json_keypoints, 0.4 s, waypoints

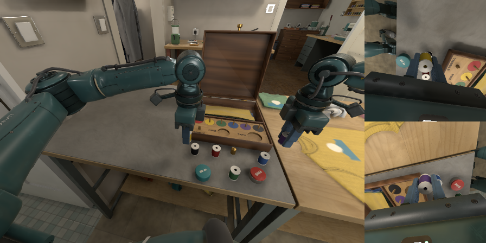R 474 -230 89, 1 1 -100, -100 1 -1, 27. L 421 67 92, 0 1 -100, 100 -1 0, 25. Base. Head 12 38. Camera 114 18 393, 77 16 -61, 21 -98 0
{"right": {"points": [472.9, -230.7, 209.4, 496.9, -230.2, 89.5, 450.4, -229.9, 89.2]}, "left": {"points": [421.3, 66.0, 212.3, 443.7, 66.4, 92.2, 398.3, 67.0, 92.4]}, "base": [0.0, 0.0, 0.000], "head": [0.208, 0.662]}

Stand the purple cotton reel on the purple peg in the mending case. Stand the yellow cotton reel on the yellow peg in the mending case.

{"right": {"points": [566.4, -163.2, 233.5, 588.3, -161.7, 113.6, 544.8, -161.5, 113.5]}, "left": {"points": [559.9, 8.2, 233.0, 581.4, 8.9, 113.1, 539.3, 9.5, 112.9]}, "base": [0.0, -0.1, 0.000]}
